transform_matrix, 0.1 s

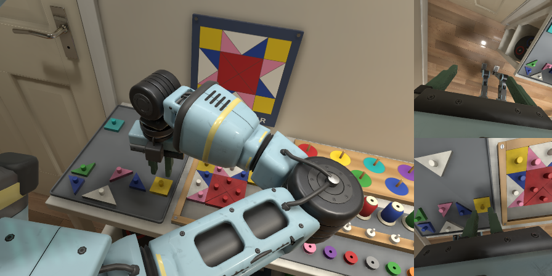R 420 -252 72, 0 1 -100, -3 -100 -1, 22. L 421 223 241, 0 0 -100, 0 -100 0, 110. Camera 29 -382 579, 71 6 -70, 14 -99 6
right matrix: 1.000 -0.029 -0.004 0.420 -0.029 -1.000 0.008 -0.252 -0.004 -0.007 -1.000 0.072; gripper: 0.022
left matrix: 1.000 0.002 -0.001 0.421 0.002 -1.000 0.001 0.223 -0.001 -0.001 -1.000 0.241; gripper: 0.110

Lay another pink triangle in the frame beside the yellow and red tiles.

right matrix: 1.000 0.015 -0.007 0.426 0.015 -1.000 0.016 -0.203 -0.007 -0.016 -1.000 0.073
left matrix: 1.000 0.000 -0.001 0.421 0.000 -1.000 0.000 0.223 -0.001 0.000 -1.000 0.241
